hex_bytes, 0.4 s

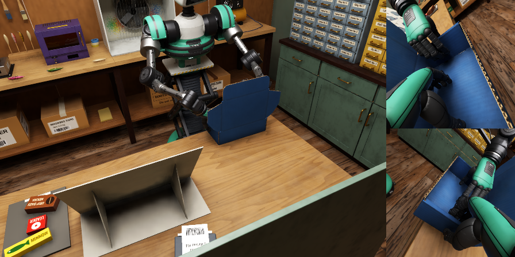R 40 746 1031, 0 100 1, 92 0 39, 19, tips 16 36 122, 22 69 126, 4 70 125, -12 73 121, -28 66 109. L 186 768 1081, 0 100 -2, 82 1 57, 83, tips 15 4 124, 21 -94 126, 4 -95 125, -13 -97 122, -27 -96 107. Base. Camera 1584, -4 58 81, 100 6 0

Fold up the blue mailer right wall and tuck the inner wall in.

7F97D379F80B7F1827F6F8008467E48017D77F38007DE7F28007D6800800800800800800800800800800269800800800800800800800800800800800800800800800800800800
